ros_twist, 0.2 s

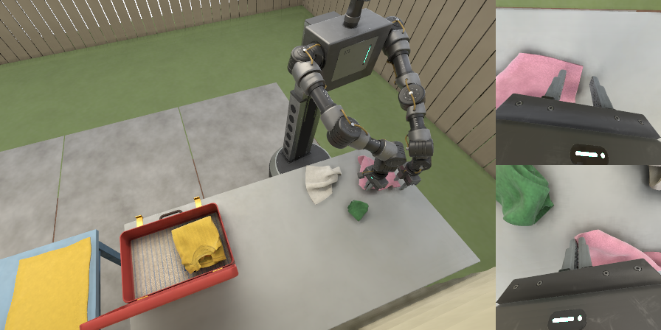R 574 -122 54, 0 0 -100, -99 11 0, 4. L 627 52 30, 0 0 -100, 94 -34 0, 46. Base. Camera 855 -908 1146, -52 24 -82, 46 89 -3

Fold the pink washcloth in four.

right_twist: {linear: {x: 0.000, y: 0.000, z: 0.000}, angular: {x: 0.00, y: 0.00, z: 0.00}}
right_gripper: {position: 0.001}
left_twist: {linear: {x: 0.007, y: 0.011, z: -0.053}, angular: {x: 0.00, y: 0.00, z: 0.00}}
left_gripper: {position: 0.046}
cmd_vel: {linear: {x: 0.000, y: 0.000}, angular: {z: 0.00}}
